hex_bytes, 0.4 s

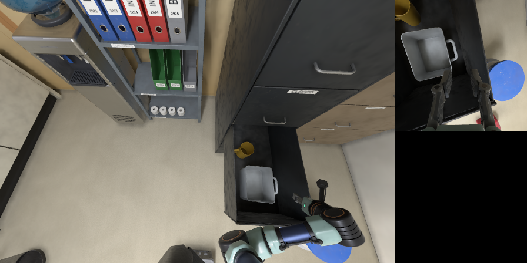R 454 687 -46, 23 94 23, 95 -17 -26, 35. Base. Head -50 69. Camera 1441, 0 93 36, 100 0 0

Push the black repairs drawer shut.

414A527547987C56F5D85800800800800800
